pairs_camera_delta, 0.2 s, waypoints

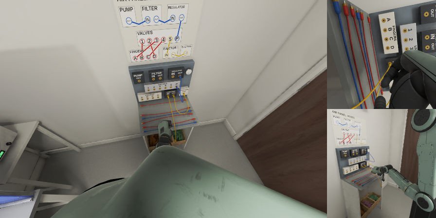R 49 140 837, 54 6 84, -46 -81 36, 10, tips 22 36 129, 24 77 131, 8 52 89, -14 49 80. Base. Head -65 52. Camera 1625, 0 -62 -79

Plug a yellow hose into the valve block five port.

position x=+1 y=+30 z=+19 rotation rx=-4.0 ry=+1.4 rz=-11.9 grip=+1 thumb thumb_x=+0 thumb_y=+0 thumb_z=+0 index index_x=+0 index_y=+0 index_z=+0 middle middle_x=+0 middle_y=+1 middle_z=+0 ring ring_x=+0 ring_y=+0 ring_z=+0 | base forward=+0 left=+0 turn_left=+0.0 | head pan=+0.1 tilt=+0.0
